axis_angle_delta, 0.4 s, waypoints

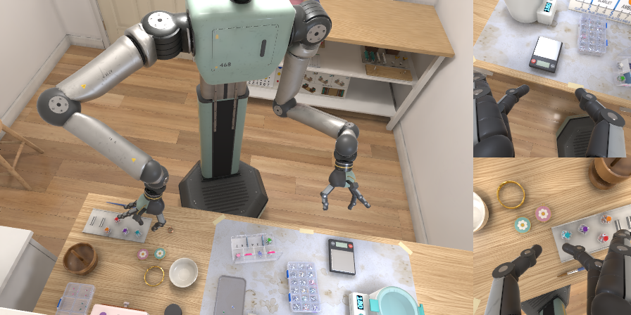R 425 -390 92, 25 -29 -92, -57 -82 10, 33, tips 0 -26 145, 23 98 134, 0 24 147, -23 103 129. L 521 299 148, 59 -11 -80, -17 -98 0, 75, tips 0 48 145, 23 -102 130, 0 -45 146, -23 -102 130. Base. Camera 910 -250 1159, -54 19 -82, 23 97 7

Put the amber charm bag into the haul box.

right position: -4.2 -14.8 -0.5; rotation: -0.07 -0.01 -1.00 7.9; gripper: 3.2; thumb: 0.0 -0.1 0.0; index: 0.0 0.4 -0.3; middle: 0.0 0.1 0.0; ring: 0.0 0.0 0.0
left position: 0.0 0.0 0.0; rotation: -0.97 0.20 0.11 0.1; gripper: 7.5; thumb: 0.0 -0.1 0.0; index: 0.0 -0.2 -0.1; middle: 0.0 0.0 0.0; ring: 0.0 -0.2 -0.1
base: 0.0 0.0 0.0
